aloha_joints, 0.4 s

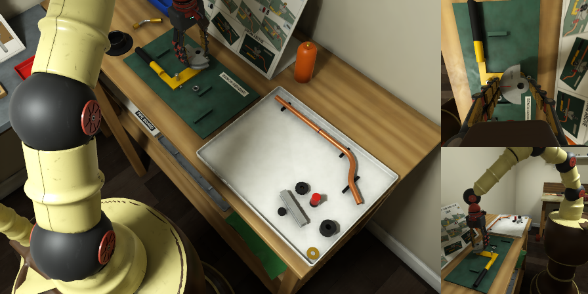R joints -26 34 25 72 0 49 -53, 645 296 86, -1 -1 -100, 98 -20 0, 70. Torso joints 266. Camera 68 -328 943, 36 35 -86, 61 -79 -7
[-0.450, 0.599, 0.440, 1.253, -0.006, 0.853, -0.920, 0.53, 0.266]

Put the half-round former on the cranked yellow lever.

[-0.450, 0.610, 0.446, 1.251, -0.006, 0.837, -0.919, 0.46, 0.266]
